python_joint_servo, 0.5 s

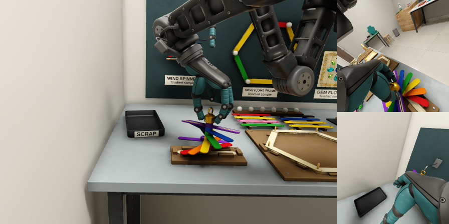R joints 11 -8 -19 136 -31 -110 53, 466 -158 268, 29 26 -92, 67 -74 0, 96, tips 15 -12 123, 21 106 124, 4 106 125, -13 107 122. L joints 81 15 -102 74 109 -103 -141, 453 73 110, -1 0 -100, 93 -36 -1, 24, tips 15 -27 125, 24 -67 126, 6 -65 126, -10 -40 66. Torso joints 392. Camera 571 639 300, -3 -95 -31, -100 2 3
right.servo_j([0.189, -0.137, -0.332, 2.381, -0.546, -1.919, 0.927])
right.gripper.move(0.096)
right.move_thumb(0.015, -0.012, 0.123)
right.move_index(0.021, 0.106, 0.124)
right.move_middle(0.004, 0.106, 0.125)
right.move_ring(-0.013, 0.107, 0.122)
left.servo_j([1.410, 0.253, -1.788, 1.287, 1.900, -1.793, -2.462])
left.gripper.move(0.024)
left.move_thumb(0.015, -0.027, 0.125)
left.move_index(0.024, -0.067, 0.126)
left.move_middle(0.006, -0.065, 0.126)
left.move_ring(-0.010, -0.040, 0.066)
torso.move(0.392)

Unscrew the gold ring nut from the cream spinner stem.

right.servo_j([0.188, -0.137, -0.332, 2.380, -0.545, -1.918, 0.928])
left.servo_j([1.391, 0.289, -1.757, 1.288, 1.934, -1.752, -2.336])
left.gripper.move(0.002)
left.move_thumb(0.017, -0.049, 0.117)
left.move_index(0.022, -0.055, 0.122)
left.move_middle(0.006, -0.054, 0.121)
left.move_ring(-0.010, -0.040, 0.063)
